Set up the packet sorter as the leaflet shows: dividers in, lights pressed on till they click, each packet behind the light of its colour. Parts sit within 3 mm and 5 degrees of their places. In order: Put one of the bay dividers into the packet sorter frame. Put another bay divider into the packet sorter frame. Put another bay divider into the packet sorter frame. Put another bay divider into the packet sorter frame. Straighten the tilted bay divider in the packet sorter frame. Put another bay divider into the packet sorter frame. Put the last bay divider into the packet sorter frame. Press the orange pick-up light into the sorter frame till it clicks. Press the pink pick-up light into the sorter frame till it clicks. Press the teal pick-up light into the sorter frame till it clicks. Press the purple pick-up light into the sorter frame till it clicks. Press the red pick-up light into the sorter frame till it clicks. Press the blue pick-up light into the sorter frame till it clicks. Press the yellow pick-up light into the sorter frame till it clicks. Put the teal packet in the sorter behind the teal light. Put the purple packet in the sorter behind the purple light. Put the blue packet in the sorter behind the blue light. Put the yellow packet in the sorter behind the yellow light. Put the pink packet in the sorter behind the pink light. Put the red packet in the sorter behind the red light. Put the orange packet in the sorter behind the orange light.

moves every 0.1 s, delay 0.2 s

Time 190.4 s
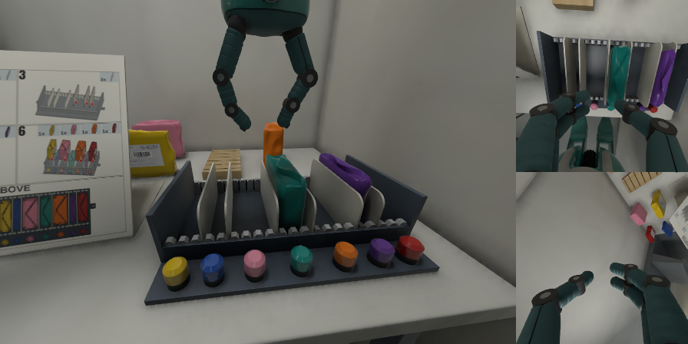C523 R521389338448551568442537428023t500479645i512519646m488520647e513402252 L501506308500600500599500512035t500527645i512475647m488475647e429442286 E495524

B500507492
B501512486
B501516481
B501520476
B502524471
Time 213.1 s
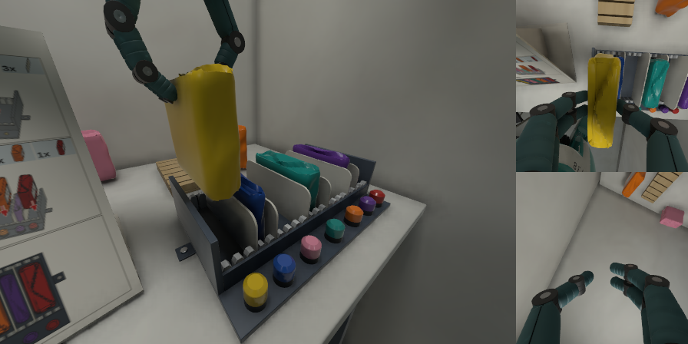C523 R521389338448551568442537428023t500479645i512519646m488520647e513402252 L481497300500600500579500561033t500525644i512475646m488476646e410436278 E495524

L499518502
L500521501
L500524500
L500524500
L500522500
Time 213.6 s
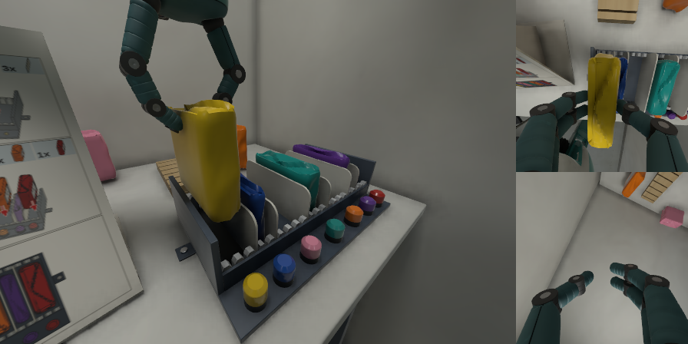C523 R521389338448551568442537428023t500479645i512519646m488520647e513402252 L481505301499600499579501561033t500525644i512475646m488476646e410440280 E495524

L500518501
L497514503
L496510505
L496505505
L498501503
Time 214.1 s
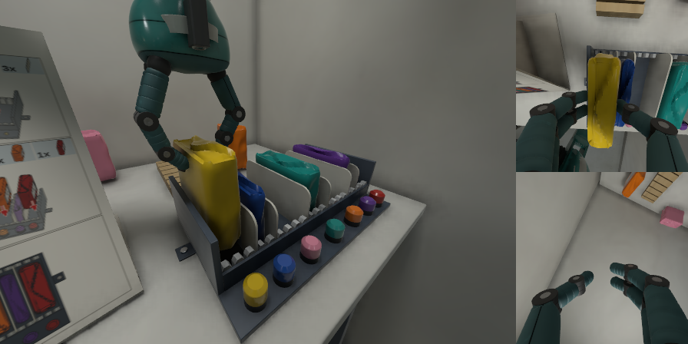C523 R521389338448551568442537428023t500479645i512519646m488520647e513402252 L481516302499600499579501561033t500525644i512475646m488476646e410446282 E495524

hold
hold
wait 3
L502503496501500501500
L505506492502500502500
L505507493
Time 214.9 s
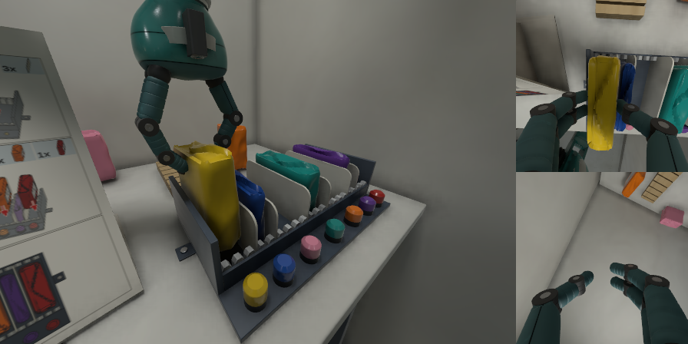C523 R521389338448551568442537428023t500479645i512519646m488520647e513402252 L480517303499600499579501561033t500525644i512475647m488475646e409447282 E495524

L503505497t500475491i500520493m500521493
L501504499
L500503499
hold
hold
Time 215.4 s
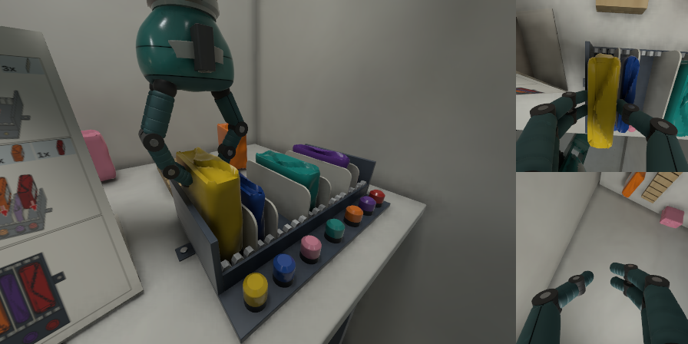C523 R521389338448551568442537428023t500479645i512519646m488520647e513402252 L482520301498600501579501561033t500525645i512475646m488476646e411448283 E495524

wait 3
Lt500487496i500510497m500511497
Lt500499500i500501500m500501500
Lt500501500i500499500m500499500
Lt500502500i500497500m500497500
Lt500503500i500496500m500496500
hold
Lt500503500
hold
hold
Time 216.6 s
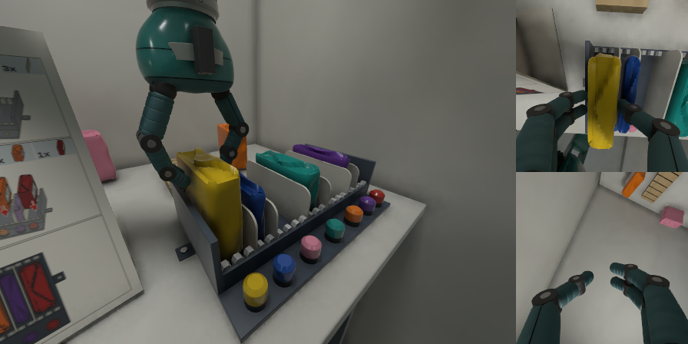C523 R521389338448551568442537428023t500479645i512519646m488520647e513402252 L482520300498600501579501561041t500529645i512471647m488471647e411448283 E495524

Lt500502500
hold
hold
L498485504500504501500t500511501i500491500m500491500e499488497
L493470510500509501500t500517501i500488500m500488500
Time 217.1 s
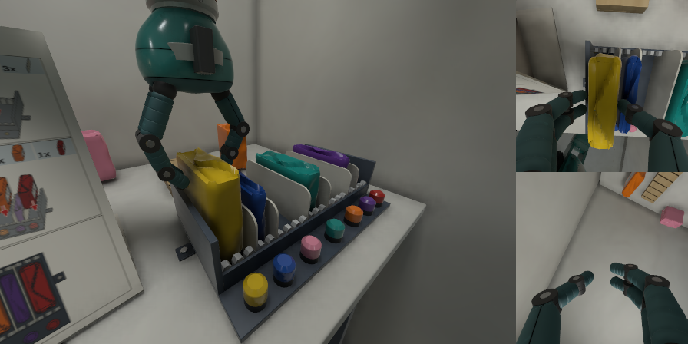C523 R521389338448551568442537428023t500479645i512519646m488520647e513402252 L482520300498600501579501561043t500531644i512470647m488471647e411448283 E495524

L479465521501520502500t500511500
L464470529501530502500t500503500
L454475533501534503500
L450479533501534504500
L449481533501533504500
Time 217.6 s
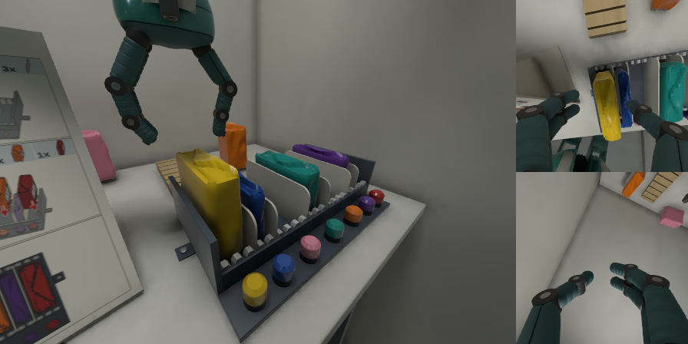C523 R521389338448551568442537428023t500479645i512519646m488520647e513402252 L473507309496600503593503537067t500544645i512459647m488460647e406442279 E495524

L448483532500532504500
L446487530500531504500e482498486
L444491529500529504500
L443496527500526504500
L442502524500523504500
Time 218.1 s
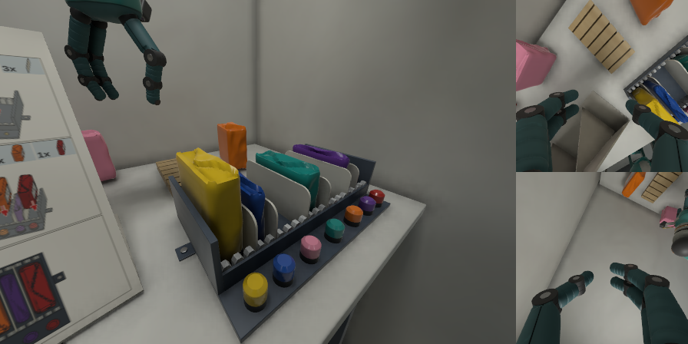C523 R521389338448551568442537428023t500479645i512519646m488520647e513402252 L444498326492599507597509478067t500543645i512459647m488459647e394442271 E495524

L441508520500519503500
L440512517500515503500
L440516516500513503500
L443517515501511502500
L454517511501508502500
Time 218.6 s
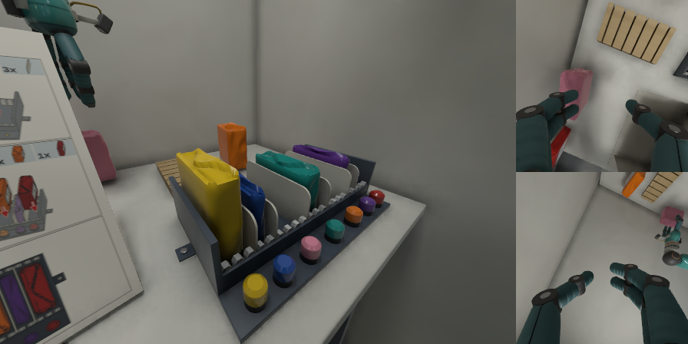C523 R521389338448551568442537428023t500479645i512519646m488520647e513402252 L412500338489599509581514443067t500543645i512459647m488459647e386446265 E495524

L469516507500506501500e496506497
L485510504e499502499
L495504501
hold
L501500500
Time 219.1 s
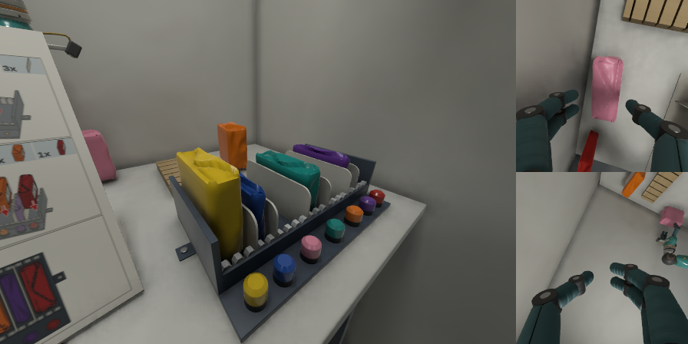C523 R521389338448551568442537428023t500479645i512519646m488520647e513402252 L391508343489599510572515432067t500543645i512459647m488459647e383450263 E495524

hold
hold
hold
L501509500
L502518500
L501524500500501501500
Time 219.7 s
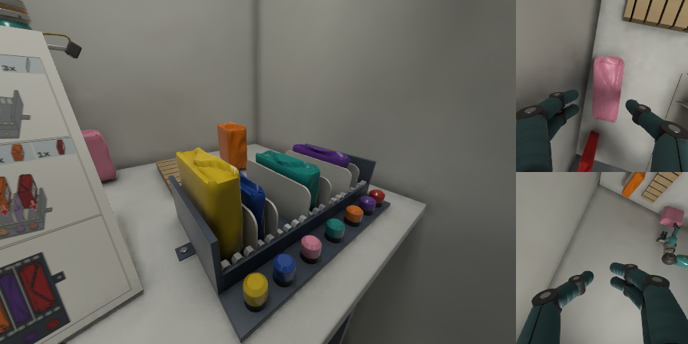C523 R521389338448551568442537428023t500479645i512519646m488520647e513402252 L391508343489599511572516432067t500543645i512459647m488459647e383450263 E495524

L500524500
L500520500500500500500
L500514500
L500507500
hold
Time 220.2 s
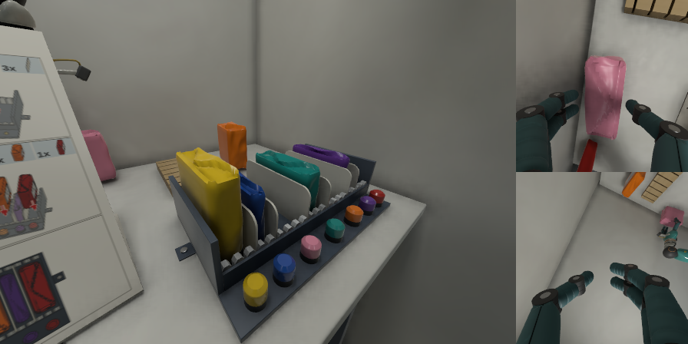C523 R521389338448551568442537428023t500479645i512519646m488520647e513402252 L391519343488599511571516432067t500543645i512459647m488459647e382454263 E495524

hold
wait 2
Lt500491500i500508500m500508500
L500501500t500497500i500502500m500502500
Lt500487498i500510499m500510499
Lt500495500i500505500m500505500
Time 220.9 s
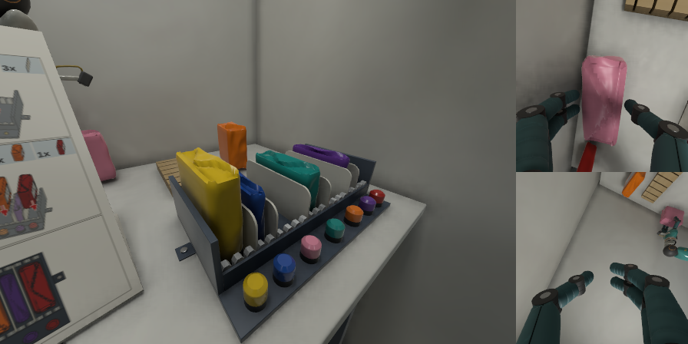C523 R521389338448551568442537428023t500479645i512519646m488520647e513402252 L391521343488599511571516432060t500539646i512462647m488462647e382455264 E495524

Lt500501500i500505500m500505500
Lt500492499i500506499m500505499
Lt500479495i500514497m500514497
Lt500467489i500522494m500522494
Li500523494m500523494
L500497500t500469489i500524494m500524494
L501482500t500471490i500523494m500523494
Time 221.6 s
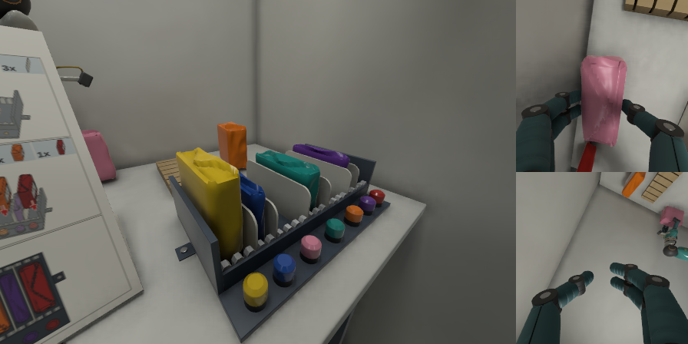C523 R521389338448551568442537428023t500479645i512519646m488520647e513402252 L391521343488599511571516432049t500533645i512467646m488467646e382455264 E495524

L504465499500502500500t500472491m500522495
L514451496500507500500i500522495
L527446492499512500500t500473491i500521495m500521495
L539451488498518500500t500473492
L548461486497522500500e509479502
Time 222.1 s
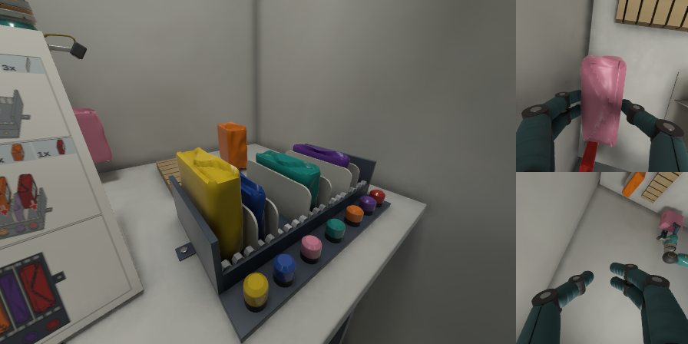C523 R521389338448551568442537428023t500479645i512519646m488520647e513402252 L396505342489599511566516427049t500533645i512467646m488467646e383450263 E495524

L555471485497525500500
L558476484497527499500
L560482483498528499500
L560484483498528499500
L561485483498528499500
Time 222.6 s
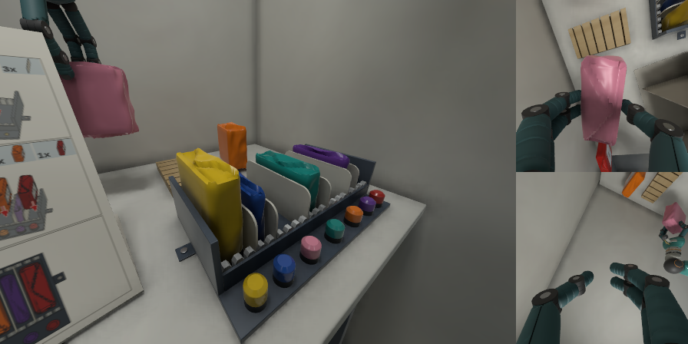C523 R521389338448551568442537428023t500479645i512519646m488520647e513402252 L424488334495599511528512405049t500533645i512467646m488467646e387441264 E495524

L561486483499528499500t500474492i500520495m500520495
L561486483500528499500e525491515
L561486483500529499500e529490516
L562486483500529499500e531492516
L561491483500528499500e534496517
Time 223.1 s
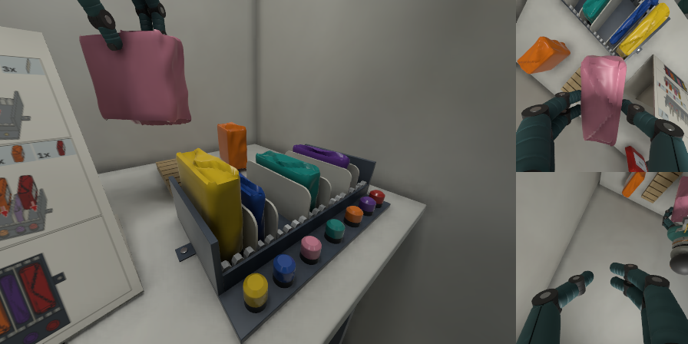C523 R521389338448551568442537428023t500479645i512519646m488520647e513402252 L457481325501599510476510403049t500533645i512467646m488467646e398437272 E495524

L561496484501528499500e535499516
L560504484502528498500e535502515
L552523486501524498500e529512515
L541537489501519499500e522518513
L524541494501511499500e512520510
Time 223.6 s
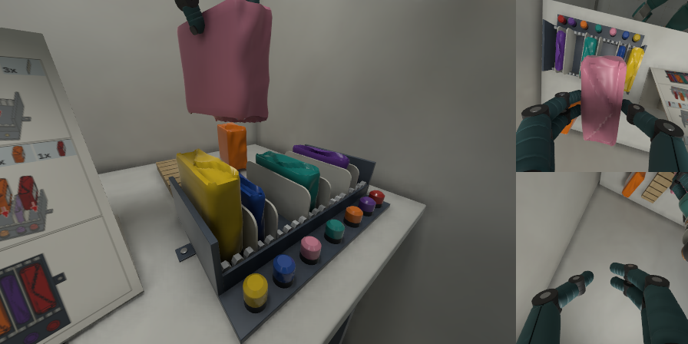C523 R521389338448551568442537428023t500479645i512519646m488520647e513402252 L490480317509599510431513429049t500533645i512467646m488467646e416436281 E495524

L510533497501505499500
L501520499
L500506500
hold
L499500500
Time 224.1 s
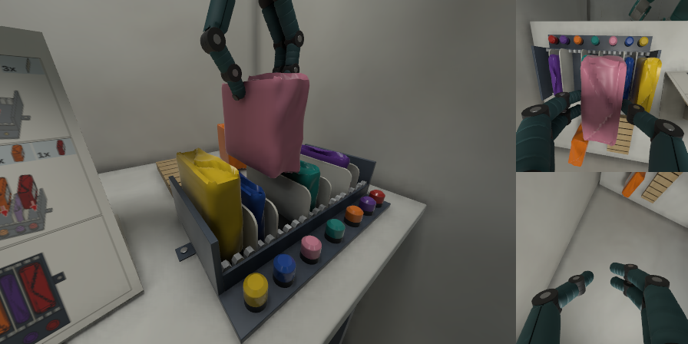C523 R521389338448551568442537428023t500479645i512519646m488520647e513402252 L499496314511599509421514440049t500533645i512467646m488467646e422444285 E495524

hold
hold
L500499500
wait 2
L500504498
L500509496500500501500
L500509497
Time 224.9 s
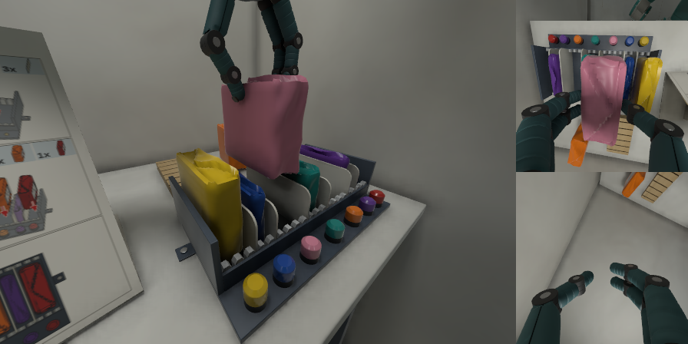C523 R521389338448551568442537428023t500479645i512519646m488520647e513402252 L499496314511599509421514440049t500533645i512467646m488467646e422444285 E495524

L501506498
L500510499
L500516500
L500521500
L500523500
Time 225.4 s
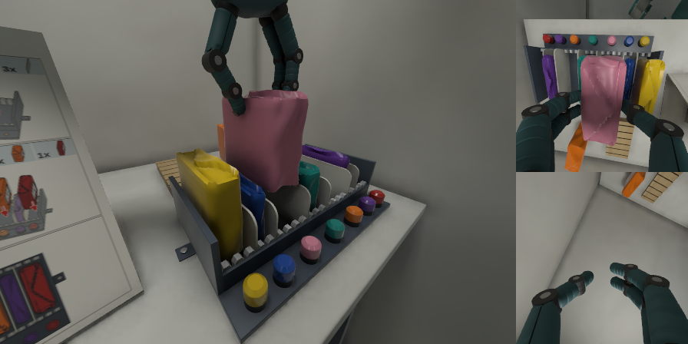C523 R521389338448551568442537428023t500479645i512519646m488520647e513402252 L499501313510599509421513440049t500533645i512467646m488467646e422447286 E495524

L500522500
L499518501
L497513503
L496509505
L497504505
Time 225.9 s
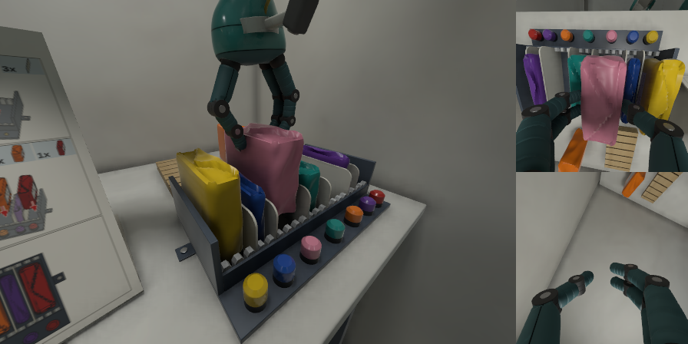C523 R521389338448551568442537428023t500479645i512519646m488520647e513402252 L499513313510599509421513440049t500533645i512467646m488467646e421453287 E495524

L498502503
hold
L499499501
hold
hold
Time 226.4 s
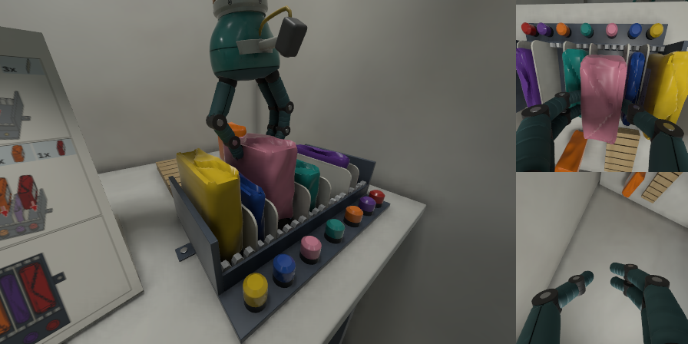C523 R521389338448551568442537428023t500479645i512519646m488520647e513402252 L498516315510599509421513440049t500533645i512467646m488467646e421455287 E495524

hold
L502502496
L504506492502500501500
L504507493
L503505497
L501504499
hold
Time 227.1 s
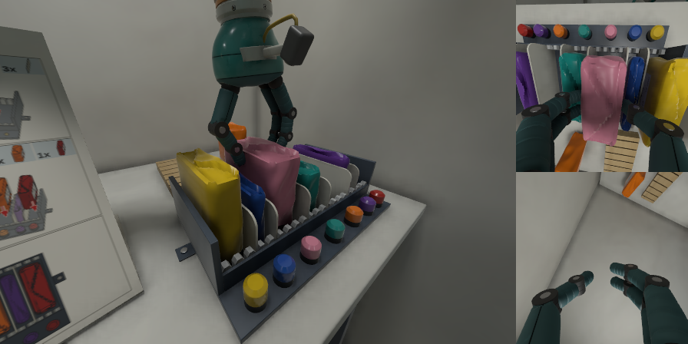C523 R521389338448551568442537428023t500479645i512519646m488520647e513402252 L499518313509599510421514440049t500533645i512467646m488467646e421456287 E495524

L500502499
hold
L500502500
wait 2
Lt500486497i500510498m500510498
Lt500499500i500501500m500501500
Lt500502500i500499500m500499500
Lt500502500i500498500m500497500
Lt500503500i500496500m500496500
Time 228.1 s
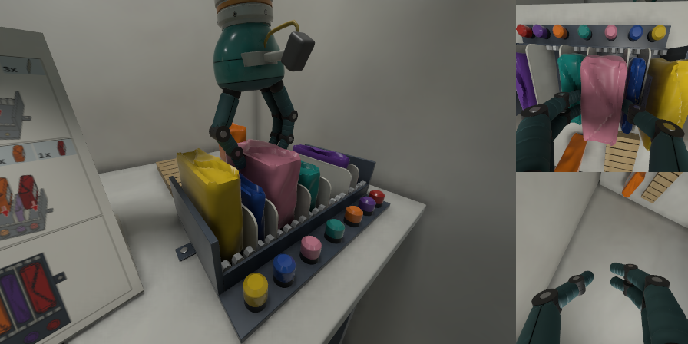C523 R521389338448551568442537428023t500479645i512519646m488520647e513402252 L499519313510599511421514440052t500535645i512466646m488466646e421456287 E495524

hold
Lt500503500i500498500m500498500
Lt500503500
hold
Lt500503500
hold
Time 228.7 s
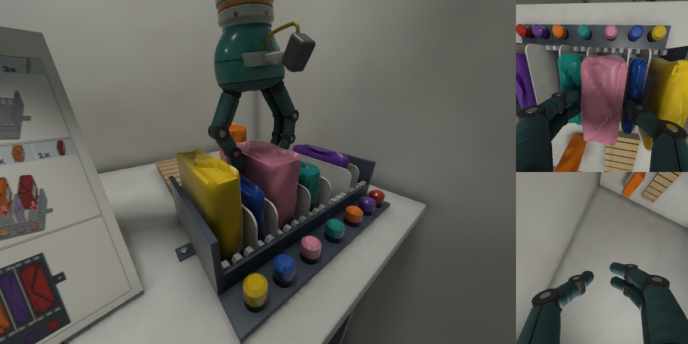C523 R521389338448551568442537428023t500479645i512519646m488520647e513402252 L499519313509599510421514440058t500537645i512462646m488462646e422456287 E495524

hold
L500493500
L499486500
L496480503500498500500
L491480506499495500500t500500501
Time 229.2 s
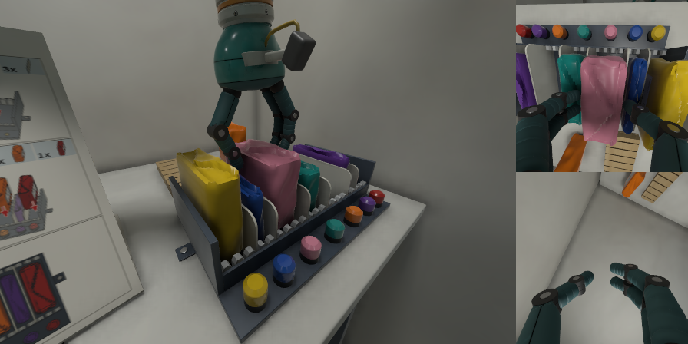C523 R521389338448551568442537428023t500479645i512519646m488520647e513402252 L499518313509599510421514440060t500540645i512462646m488462646e422456287 E495524

L478481513499488500500e486486494
L464483518499478500500i500499500
L452486519498468501500
L445488518498460501500
L441490517499455500500
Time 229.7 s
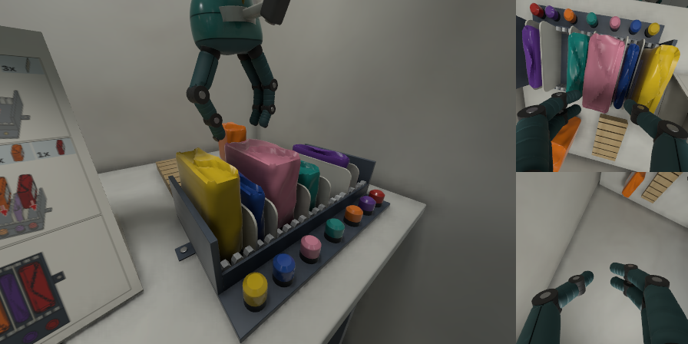C523 R521389338448551568442537428023t500479645i512519646m488520647e513402252 L490508318507599511434513426061t500540646i512462646m488462646e416449285 E495524

L439491516500453500500
L438491515501454501500
L439492513502456501500e473492480
L438495507502464500500e471494477
L437497501502473500500e468497473
